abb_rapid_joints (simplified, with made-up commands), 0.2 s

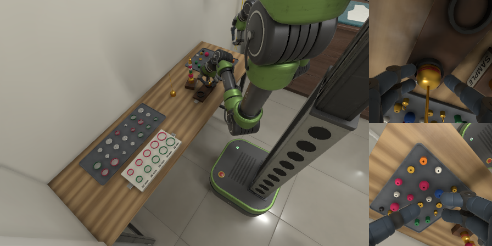R joints 26 -11 133 -4 -81 -159, 410 -363 980, 12 13 -98, -73 69 0, 24, tips 0 -21 129, 12 20 131, -12 20 131. L joints -49 2 99 -33 -74 -102, 427 -105 862, 10 -26 -96, 93 37 0, 38, tips 0 27 145, 12 -28 146, -12 -27 146. Torso joints 683. Base. Camera 29 603 1629, 38 -42 -82, -82 -57 -8
T_ROB_R: MoveAbsJ [25.8,-10.8,133.1,-3.9,-81.1,-159.5], v10, fine, tool0;
T_ROB_R: g_MoveTo 24.0;
T_ROB_R: Set_thumb [0.0,-20.9,129.3];
T_ROB_R: Set_index [11.5,20.2,130.8];
T_ROB_R: Set_middle [-11.5,20.2,130.8];
T_ROB_L: MoveAbsJ [-48.6,1.6,99.1,-33.4,-74.2,-102.5], v10, fine, tool0;
T_ROB_L: g_MoveTo 37.9;
T_ROB_L: Set_thumb [0.0,27.5,145.2];
T_ROB_L: Set_index [11.5,-27.8,146.2];
T_ROB_L: Set_middle [-11.5,-27.3,146.4];
Set_torso [683.2];
Set_base [0.0,0.0,0.0];

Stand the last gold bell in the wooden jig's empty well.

T_ROB_R: Set_thumb [0.0,-21.1,129.3];
T_ROB_R: Set_index [11.5,20.4,130.4];
T_ROB_R: Set_middle [-11.5,20.4,130.4];
T_ROB_L: MoveAbsJ [-48.7,1.5,99.4,-33.5,-74.3,-102.5], v10, fine, tool0;
T_ROB_L: g_MoveTo 43.6;
T_ROB_L: Set_thumb [0.0,31.2,145.2];
T_ROB_L: Set_index [11.5,-30.2,146.2];
T_ROB_L: Set_middle [-11.5,-29.4,146.3];
